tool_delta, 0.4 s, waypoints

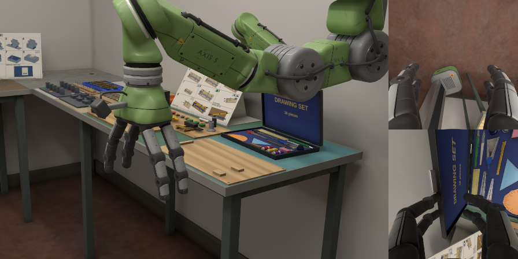R 298 290 1720, 49 81 31, -69 59 -42, 44, tips 19 -33 146, 18 27 146, -18 28 146, -18 -34 146. L -75 278 726, 0 100 0, -68 0 73, 126, tips 18 74 147, 18 -74 147, -18 -74 147, -18 74 147. Base. Camera 495, 1 26 96, 100 -3 0

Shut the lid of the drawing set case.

R499516487499501500500t500500500i500502500m500502500r500503500 L499501500 B500500500
